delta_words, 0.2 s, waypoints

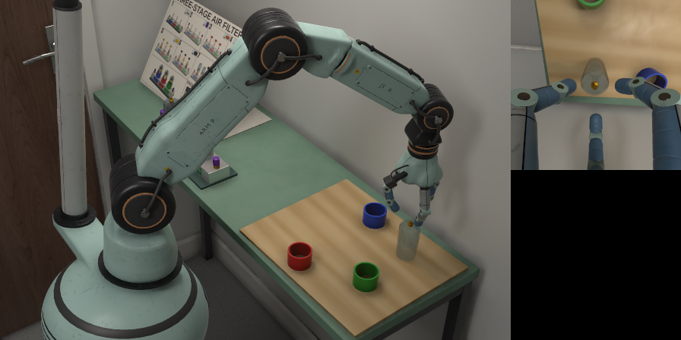R 324 1006 1231, -1 100 0, -16 0 99, 54, tips 0 -35 146, 31 17 146, -30 18 146. Base. Camera 1991, -1 59 81, 100 1 0

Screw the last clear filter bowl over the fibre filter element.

R right 2 down 9 ccw 2t500500500i500499500m500501500 B500500500
